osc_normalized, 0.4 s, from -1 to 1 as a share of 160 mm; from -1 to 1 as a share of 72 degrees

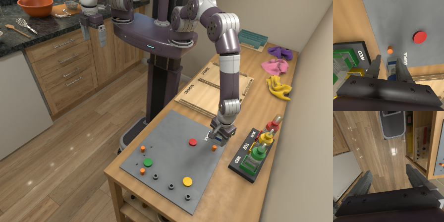R 326 -127 1196, 0 0 -100, 0 100 0, 94. L 311 567 955, -15 6 -99, -38 -93 0, 42. Base. Camera 940 590 1641, -65 -31 -69, -52 85 10

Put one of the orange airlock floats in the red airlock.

[0.000, 0.000, 0.000, 0.000, 0.000, 0.000, -1.00, -0.006, -0.022, -0.172, -0.004, -0.005, 0.017, 0.10, 0.000, 0.000, 0.000]
